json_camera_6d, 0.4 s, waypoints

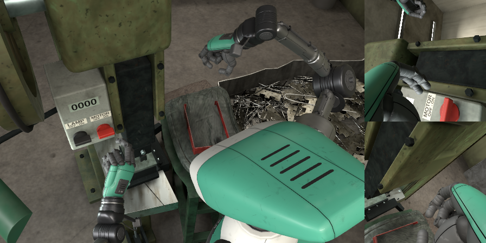R 96 -143 972, -3 64 77, -81 -46 35, 10, tips 18 29 106, 18 65 107, 7 43 74, -10 40 66, -22 39 60. L -193 85 962, -45 -66 60, -68 69 25, 52, tips 15 -13 125, 24 -80 125, 6 -81 125, -10 -40 66, -22 -39 60. Camera 1199, 3 -64 -77
{"right": {"position": [0.096, -0.143, 0.972], "rotation": [-0.580, 0.614, -0.536, -0.814, -0.462, 0.353], "gripper": 0.010, "thumb": [0.018, 0.029, 0.106], "index": [0.018, 0.065, 0.107], "middle": [0.007, 0.043, 0.074], "ring": [-0.010, 0.040, 0.066], "little": [-0.022, 0.039, 0.060]}, "left": {"position": [-0.193, 0.085, 0.962], "rotation": [0.581, 0.287, 0.762, -0.675, 0.693, 0.254], "gripper": 0.052, "thumb": [0.015, -0.013, 0.125], "index": [0.024, -0.080, 0.125], "middle": [0.006, -0.081, 0.125], "ring": [-0.010, -0.040, 0.066], "little": [-0.022, -0.039, 0.060]}}

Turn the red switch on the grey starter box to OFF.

{"right": {"position": [0.096, -0.143, 0.972], "rotation": [-0.580, 0.614, -0.536, -0.814, -0.461, 0.352], "gripper": 0.010, "thumb": [0.018, 0.029, 0.106], "index": [0.018, 0.065, 0.108], "middle": [0.006, 0.043, 0.074], "ring": [-0.010, 0.040, 0.066], "little": [-0.022, 0.039, 0.060]}, "left": {"position": [-0.192, 0.087, 0.967], "rotation": [0.554, 0.297, 0.778, -0.718, 0.644, 0.265], "gripper": 0.052, "thumb": [0.015, -0.014, 0.124], "index": [0.024, -0.080, 0.126], "middle": [0.006, -0.080, 0.125], "ring": [-0.010, -0.040, 0.066], "little": [-0.021, -0.038, 0.060]}}
